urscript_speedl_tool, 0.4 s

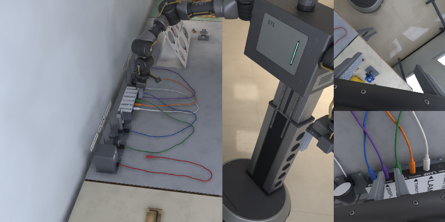R -139 1024 1208, -14 99 2, -14 0 -99, 20. L 405 624 461, 0 100 0, 48 0 -87, 110. Camera 1956, 0 69 72, 100 0 0

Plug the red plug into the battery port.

speedl(in_tool([0.064, 0.214, -0.024, -0.02, -0.05, -0.04]), a=5) # right
rq_move(208) # right
speedl(in_tool([0.000, 0.000, 0.000, 0.00, 0.00, 0.00]), a=5) # left
rq_move(0) # left
